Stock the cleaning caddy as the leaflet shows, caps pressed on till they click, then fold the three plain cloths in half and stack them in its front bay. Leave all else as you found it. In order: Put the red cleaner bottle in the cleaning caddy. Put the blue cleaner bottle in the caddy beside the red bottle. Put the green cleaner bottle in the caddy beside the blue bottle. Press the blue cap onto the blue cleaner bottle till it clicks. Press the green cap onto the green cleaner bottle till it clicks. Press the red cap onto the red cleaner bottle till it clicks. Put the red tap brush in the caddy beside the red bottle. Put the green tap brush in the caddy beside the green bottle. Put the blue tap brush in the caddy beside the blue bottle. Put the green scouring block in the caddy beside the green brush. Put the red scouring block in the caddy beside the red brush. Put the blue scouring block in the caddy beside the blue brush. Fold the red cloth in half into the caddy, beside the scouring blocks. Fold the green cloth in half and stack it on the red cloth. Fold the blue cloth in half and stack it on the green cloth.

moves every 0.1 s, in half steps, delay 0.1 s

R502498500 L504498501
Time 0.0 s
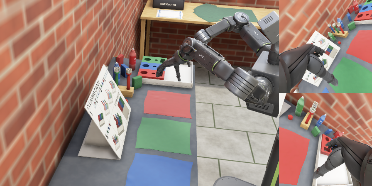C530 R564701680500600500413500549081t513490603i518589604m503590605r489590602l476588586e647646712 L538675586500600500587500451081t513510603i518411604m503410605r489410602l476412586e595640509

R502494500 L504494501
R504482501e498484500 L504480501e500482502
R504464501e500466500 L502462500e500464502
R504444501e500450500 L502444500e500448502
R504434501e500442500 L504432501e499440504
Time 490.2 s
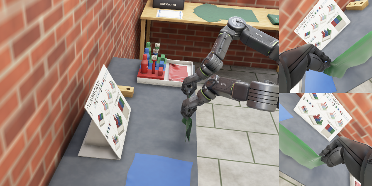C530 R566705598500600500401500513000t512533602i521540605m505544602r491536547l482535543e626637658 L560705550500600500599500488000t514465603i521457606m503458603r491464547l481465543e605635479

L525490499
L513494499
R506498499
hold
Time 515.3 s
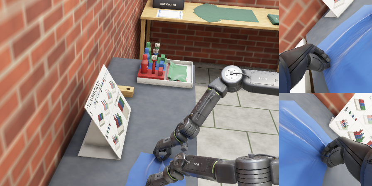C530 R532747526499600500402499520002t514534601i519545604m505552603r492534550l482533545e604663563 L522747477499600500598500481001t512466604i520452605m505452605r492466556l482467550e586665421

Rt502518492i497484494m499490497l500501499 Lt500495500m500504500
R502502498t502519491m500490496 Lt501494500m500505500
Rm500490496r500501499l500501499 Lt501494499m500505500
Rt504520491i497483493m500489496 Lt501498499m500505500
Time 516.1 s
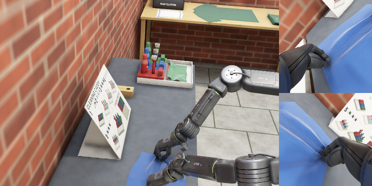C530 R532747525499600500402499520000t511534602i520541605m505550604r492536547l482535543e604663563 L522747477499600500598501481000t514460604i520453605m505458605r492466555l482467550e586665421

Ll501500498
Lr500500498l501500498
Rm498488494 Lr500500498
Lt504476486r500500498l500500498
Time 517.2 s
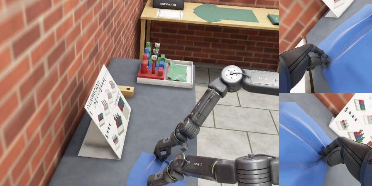C530 R532747525499600500402500520000t511535602i521540605m504550604r491536547l482535543e604663563 L522747477499600500598501481000t512452602i519452605m504465600r492465548l482466543e586665421

hold
hold
Lr500499499
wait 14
L504494499
L504484499
hold
L502486500
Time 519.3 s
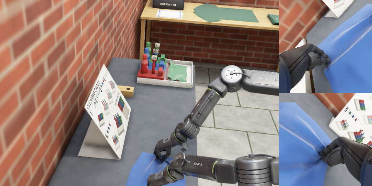C530 R532747525500600500402500520000t511535602i521540605m504550604r491536547l482535543e604663563 L522746477500600500598500481000t512452602i519452605m504465600r492464547l482465543e586665420

hold
hold
Lt503489493i499510496m500501500r500499499l500499499
Lt501498496i500506498m500498501r500499498
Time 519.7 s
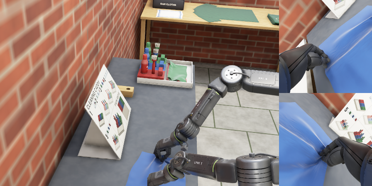C530 R532747525500600500402500520000t511535602i521540605m504550604r491536547l482535543e604663563 L522745477500600500598500481000t512452602i519452605m504465600r492464547l482465543e586664420

Lt500505500i500502500m500494503l500499498
Lt499507501i500500501r500500501l500500501
L502498500t499506501m500494503
L502492500t498513503i501495501m500486505l501502502
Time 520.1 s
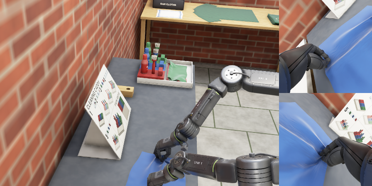C530 R532747525500600500402500520000t511535602i521540605m504550604r491536547l482535543e604663563 L522745477500600500598500481000t513456601i521451606m504465601r492464546l481464542e586664420

L502484502t498528504i501484501m500475506r500501504l501501503
L503484505t497538502i501480500m500467504r500503506l501502504
L503486505t499531500i500480499m501477500r500502507l500501504
R504500501 L503492505t500518499i499487499m501483499
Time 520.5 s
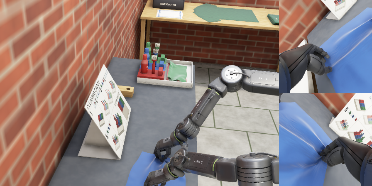C530 R532747525500600500402500520000t511535602i521540605m504550604r491536547l482535543e604663563 L522743477500600500598500481034t512484605i522436607m504438606r492466551l482466546e586663420

R504498501 L503496505r500500503
R504492501 L503498505i498498499l500500501
R502488502 L503498505t501500500m500499500l500500501
R502484502 L503498505l500500501
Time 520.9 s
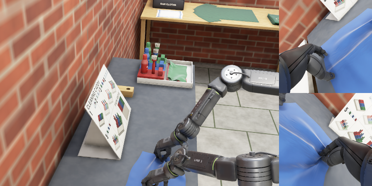C530 R532747525500600500402500520000t511536602i521540605m504549604r491536547l482535543e604663564 L522743478500600500598500481056t512495604i520427606m505426605r492466555l482467548e586663420

R502480500 L503498505l500500501
R504480499m500489495 L503498505l501501502
R504480499 L503498505l500500501
R502482498
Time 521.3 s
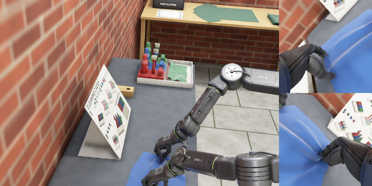C530 R532744526500600500402500520000t510536602i521539605m504548604r491536547l482535543e604661564 L522743479500600500598500481056t513495604i520427605m505426605r492466555l482467549e586663420

R502484500 L503498503l500500501
R502486500
Rt506522489
hold
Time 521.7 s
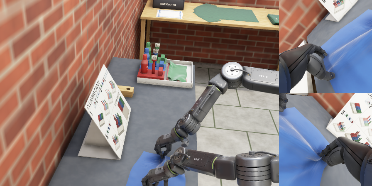C530 R532742526500600500402500520000t510536602i521539604m503548604r491536547l482535543e605660565 L522743479500600500598500481056t513495604i520427605m505426605r492466555l482467550e586663421

hold
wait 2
Rm501489494 L505502505500504500500
L509506508502508500500
L508510510
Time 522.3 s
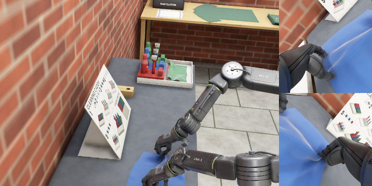C530 R532742526500600500402500520000t510537602i521539604m504548604r491536547l482535543e605660565 L522743480500600500598500480056t513495604i520427605m505426605r492466555l482467550e586663421

L509514508
L505514505
L505512503
hold
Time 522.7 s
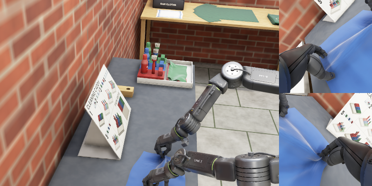C530 R532742526500600500402500520000t510537602i521539604m505548604r491536547l482535543e605660565 L523745481500600501597500477056t513495604i520427605m505426605r492466555l482467550e586664421

hold
L502500498
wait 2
L502500498
L502502498
L502504498
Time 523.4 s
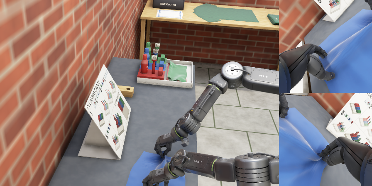C530 R532742526500600500402500520000t510537602i521539604m505548604r491536547l482535543e605660565 L523746481500600501597501477056t513495604i520427605m505426605r492466555l482467550e586665422

L504506501
L504508501
L504508501
L502508498
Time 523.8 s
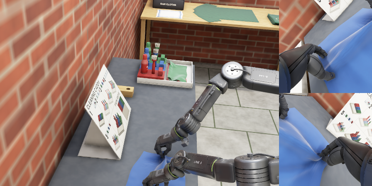C530 R532742526500600500402500520000t510537602i521539604m505548604r491536547l482535543e605660565 L523747481500600501597501477056t513495604i520427605m505426605r492466555l482467550e586666422

L502508498
hold
Lt500500501
Lm501500501
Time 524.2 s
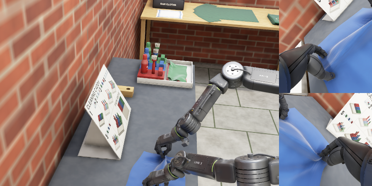C530 R532742526500600500402500520000t510537602i521539604m505548604r491536547l482535543e605660565 L523747481499600501597501477056t513495604i520427605m505427605r492466555l482467550e586667422

hold
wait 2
Lt500498500i500503500m500503501
L504506499t500493500i500509500m500508500
Lt500489500i500512500m500512500
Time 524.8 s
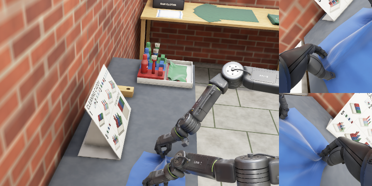C530 R532742526500600500402500520000t510537602i521539604m505548604r491536547l482535543e605660565 L523747481499600501597501478055t513495605i520428605m505427605r492466555l482467550e586666422

Li500511500m500506500
L504504499t500501500i500505500m500499500
Lt500496500m500503500
Lt501484498i499506499m500509498r500500498l500500498
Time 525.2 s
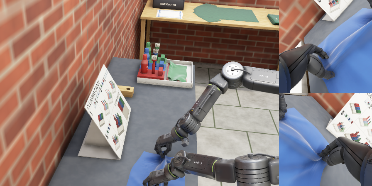C530 R532742526500600500402500520000t510537602i521539604m505548604r491536547l482535543e605660565 L523747481499600501597501477046t512492605i520439605m505429605r492466555l482467550e586666422

Lt502473495i499511497m500515497l501500498
Lt502469492i499513496m500517496r500500497
Lt503470492i499513497m500514497l501499498
L500502500i499510498m499511498r500500498l501500498
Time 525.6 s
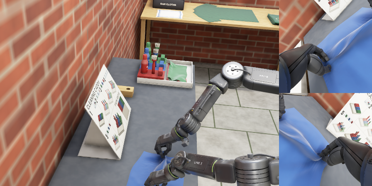C530 R532742526500600500402500520000t510537602i521539604m505548604r491536547l482535543e605660565 L523748481500600501597500477008t514468600i519451602m505444602r492466553l483467548e586667422

L502500498t500498500i500506500m500505500r500500498
L502502498t500502502i500504501m500501502r500500498l500500498
L502504498t499504502r500500498l500500498
Lt499505502i500503500m500499502r500500498
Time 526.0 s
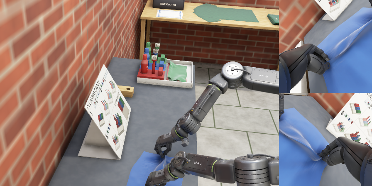C530 R532742526500600500402500520000t510537602i521539604m505548604r491536547l482535543e605660565 L523747481499600501597501477001t514465601i519454604m505451602r492466551l483467546e586667422

Lt499505502i500502500r500499498l500499498
Lt499504502m500499501l500499499
L506506499t500504502i501501501m500499501r499499500l500499500
Li501500501r499500502l500500502
Lt500504501r500500503
Lm500500501r500500503l500501502
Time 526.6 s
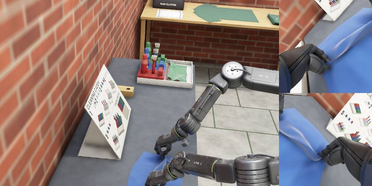C530 R532742526500600500402500520000t510537602i521539604m505548604r491536547l482535543e605660565 L523747481499600501597501478006t513471603i519455605m505450604r491466549l482466545e586667422

Lt499503501l500501502
Lr500500502
Lt499500500i500501500m500501500l500500502
Lt500492497i499506498m500505498l501500500
L506508501498500498500t502482493i498510496m500510496r500500498l501499499
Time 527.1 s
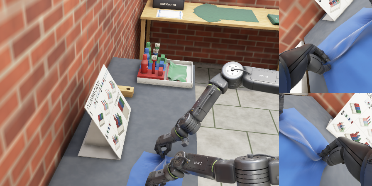C530 R532742526500600500402500520000t510537602i521539604m505548604r491536547l482535543e605660565 L523747481499600501597501478006t513471603i520455605m505450605r492466553l482467548e586667422

Lt503476489i497514494m499513494
Ll500500498
Lt503478490i497514494r500500498l500500498
L504508499i497515494m500507497r500500498
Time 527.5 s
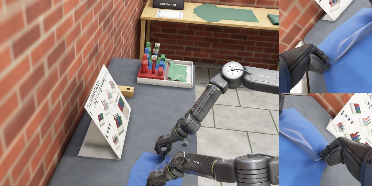C530 R532742526500600500402500520000t510537602i521539604m505548604r491536547l482535543e605660565 L523747481499600501597501478000t513467602i518456605m504457602r492466551l482466546e586667422

Lt503478489r500500498l500499498
Lt503477489i497516493m500508496r500500498
Lt503476488m500509495r500499498l500499498
hold
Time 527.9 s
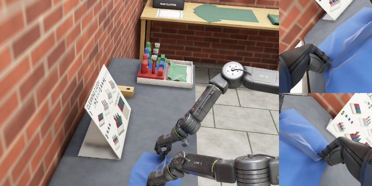C530 R532742525500600500402500520000t510537602i521539604m505548604r491536547l482535543e605660565 L523747481500600501598501478000t513467603i521458605m504457603r492466549l482466544e586667422

Li495515493
Lm498509496r499499499
hold
Lt503475488m498509495
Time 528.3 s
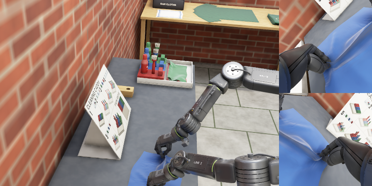C530 R532742526500600500402500520000t510537602i521539604m505548604r491536547l482535543e605660565 L523747481500600501598500478000t513467603i520459605m505458603r492465547l482465543e586667422

hold
Lm501509495
Li495516493
L504502501
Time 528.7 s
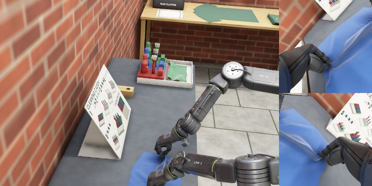C530 R532742526500600500402500520000t510537602i521539604m505548604r491536547l482535543e605660565 L523747481500600500598500478000t513467603i520458605m503458603r491464547l482465543e586667422

L504494501i495516492
R500494500 L502482500t504474487
R502486498 L502468500i495516492
R504474499 L502452498
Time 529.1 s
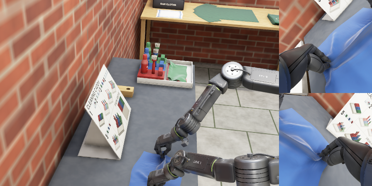C530 R532742526500600500402500520000t510537602i521539604m505548604r491536547l482535543e605660565 L523746481500600500597500478000t513466603i520458605m502459603r491464547l482465543e586666422

R504464499 L504444499
R502458500500498500500 L504444499
R502454500500494500500e503470505 L508448500
R502448500500490500500 L509444498
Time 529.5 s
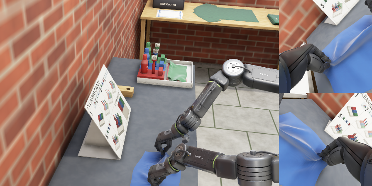C530 R532736526499600500402500519000t510537602i521539604m505548604r491536547l482535543e605657566 L523738481500600500597500478000t513466603i521459605m502459603r491464547l482465543e586662420

R502438498500488500500 L511436498498498498500
R505430497500486500500 L515428499e502452492
R509426498500486498500 L519426498498496500500e504446491
R515428497500484498500 L526428495
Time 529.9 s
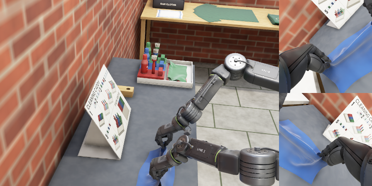C530 R532727525499600500401499513000t510537602i521539604m505548604r491536547l482535543e607651568 L525729481500600500598500478000t513466603i521459605m502459603r491464547l482465543e586656417

R526432493500486498500 L532430493500496500500
R537438491500490500500 L541436490
R545442489500494500500 L549440490
R554448487 L556446487
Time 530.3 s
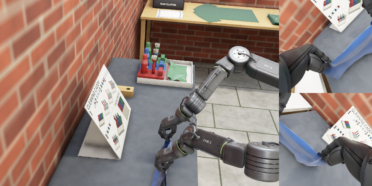C530 R536717525500600500400500506000t510537602i521539604m505548604r491536547l482535543e610644572 L529718480500600500598500480000t513466603i521459605m502459603r491464547l482465543e587648413

R560454486e523464519 L562452487
R564458487 L565458485
R566462485 L566462485e517468469
R566464485 L566464485e516470471
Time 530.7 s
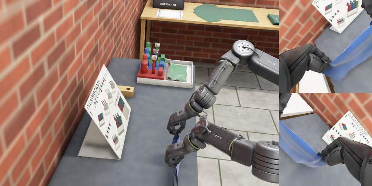C530 R545709523500600500400500505000t510537602i521539604m505548604r491536547l482535543e613639576 L538711478500600500598500480000t513466603i521459605m502459603r491464547l482465543e590643407

R566466485 L566464485e518468471
R562468487 L565466485
R558470488 L560470486
R547476490 L550474488
